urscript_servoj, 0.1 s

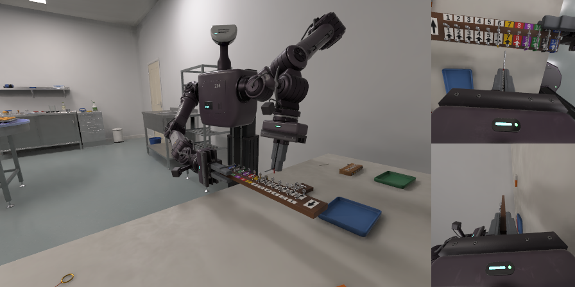R joints 43 -11 -71 60 -11 11 128, 467 382 84, 17 99 1, -5 1 -100, 12. L joints 14 129 -33 119 -45 22 -74, 371 479 109, 21 -3 -98, -16 -99 0, 2. Torso joints 680. Camera 849 722 295, -69 -69 -23, -70 71 -2
servoj([0.7540, -0.1970, -1.2308, 1.0554, -0.1979, 0.1996, 2.2326]) # right
rq_move(228) # right
servoj([0.2449, 2.2471, -0.5709, 2.0808, -0.7928, 0.3867, -1.2887]) # left
rq_move(250) # left
set_torso([0.680])

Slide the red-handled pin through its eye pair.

servoj([0.7531, -0.2004, -1.2303, 1.0489, -0.1954, 0.2060, 2.2320]) # right
rq_move(255) # right
servoj([0.2356, 2.2318, -0.5298, 2.1323, -0.8072, 0.3482, -1.2255]) # left
rq_move(245) # left
